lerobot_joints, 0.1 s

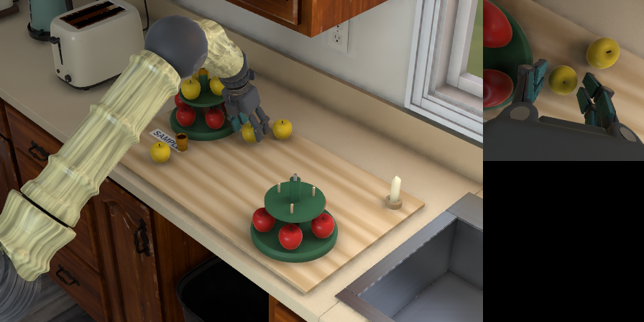R joints 124 10 22 77 -44 -39 40, 966 -165 966, 31 -4 -95, -12 -99 0, 65. Torso joints 636. Camera -479 -1105 2112, 67 45 -59, 55 -84 -2
{"j1.pos": 124.2, "j2.pos": 10.0, "j3.pos": 21.7, "j4.pos": 77.2, "j5.pos": -44.1, "j6.pos": -39.1, "j7.pos": 40.4, "grip.pos": 58, "t1.pos": 636.2}

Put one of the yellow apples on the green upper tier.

{"j1.pos": 123.5, "j2.pos": 9.8, "j3.pos": 21.3, "j4.pos": 77.1, "j5.pos": -44.2, "j6.pos": -38.3, "j7.pos": 40.5, "grip.pos": 58, "t1.pos": 636.3}
